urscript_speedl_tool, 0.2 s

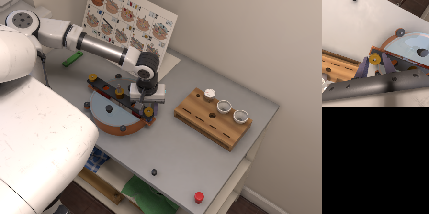R -37 1017 759, 0 100 0, -100 0 5, 38. Base. Camera 1949, 0 80 61, 100 -1 0

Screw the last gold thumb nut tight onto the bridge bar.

speedl(in_tool([0.000, 0.000, 0.000, -0.01, 0.00, -0.16]), a=5)
rq_move(254)
set_base([0.000, 0.000, 0.00])
